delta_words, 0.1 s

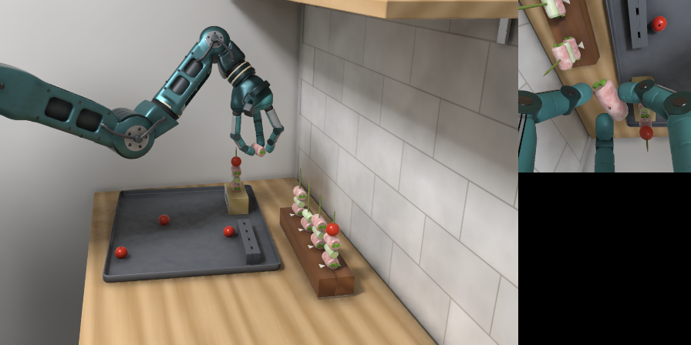R 6 372 1177, 18 98 10, -84 10 54, 28, tips 0 -23 151, 20 12 152, -19 11 151. Base. Camera 587, 0 35 94, 100 -1 0

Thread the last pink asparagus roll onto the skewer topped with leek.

R right 57 down 1 near 26 cw 8 tipright 1 close 15t500502499i494495497m502500499 B500500500
